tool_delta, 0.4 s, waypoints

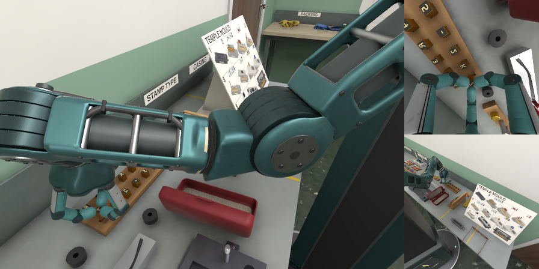R -187 355 246, -5 100 -3, 11 -2 -99, 11, tips 0 -14 136, 12 7 136, -12 7 136. Base. Camera 395, 0 59 81, 100 0 0

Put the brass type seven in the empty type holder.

R521479421502488500489t500506496i492495494m509494493 B500500500
